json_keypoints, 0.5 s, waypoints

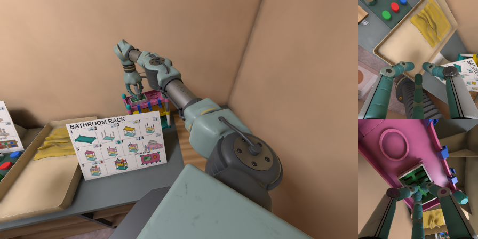R 625 -450 264, -7 3 -100, -5 100 3, 3, tips 0 -8 146, 11 6 148, -6 2 146. L 722 172 312, 28 -37 -89, 44 -77 46, 21, tips 0 19 146, 16 -9 147, -16 -9 147. Base. Head -56 43. Camera 75 -69 674, 41 -60 -69, -83 -56 0
{"right": {"points": [633.7, -453.0, 383.3, 626.0, -461.1, 263.3, 624.8, -438.7, 263.9], "thumb": [0.0, -8.0, 146.3], "index": [11.4, 6.3, 147.7], "middle": [-6.3, 2.3, 145.9]}, "left": {"points": [688.4, 216.3, 418.7, 731.2, 156.1, 321.9, 713.2, 188.1, 302.9], "thumb": [0.0, 18.7, 146.3], "index": [16.2, -9.3, 146.7], "middle": [-16.3, -9.0, 146.6]}, "base": [0.0, 0.0, 0.000], "head": [-0.973, 0.756]}

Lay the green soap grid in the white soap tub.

{"right": {"points": [633.7, -453.3, 383.0, 626.2, -464.1, 263.0, 624.7, -436.3, 263.8], "thumb": [0.0, -11.7, 146.5], "index": [14.3, 7.6, 147.9], "middle": [-8.9, 4.4, 146.1]}, "left": {"points": [688.5, 216.3, 418.6, 731.5, 156.0, 321.8, 713.3, 188.3, 302.7], "thumb": [0.0, 18.8, 146.3], "index": [15.9, -9.5, 146.7], "middle": [-15.5, -8.4, 146.7]}, "base": [0.0, 0.0, -0.001]}
